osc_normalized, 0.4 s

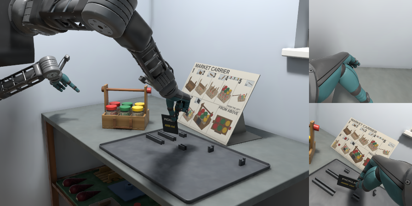R 412 -465 124, 17 15 -97, 98 -14 15, 0, tips 15 38 125, 17 50 125, 6 45 63, -10 43 55. L 406 131 156, 71 -8 -70, -14 -99 -2, 96, tips 15 12 123, 21 -106 124, 4 -106 125, -12 -107 122. Base. Camera -543 -1119 474, 76 60 -25, 62 -78 0

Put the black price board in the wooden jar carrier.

[0.097, 0.571, 0.019, 0.001, 0.105, 0.276, 0.99, 0.007, 0.000, -0.003, -0.002, 0.006, 0.002, 0.000, 0.000, 0.000, 0.000, 0.000, 0.000, 0.000, 0.000, 0.000, 0.000, 0.000, 0.000, -0.99, 0.000, 0.000, 0.000, 0.000, 0.000, 0.000, 0.000, 0.000, 0.000, 0.000, 0.000, 0.000, 0.000, 0.000, 0.000]
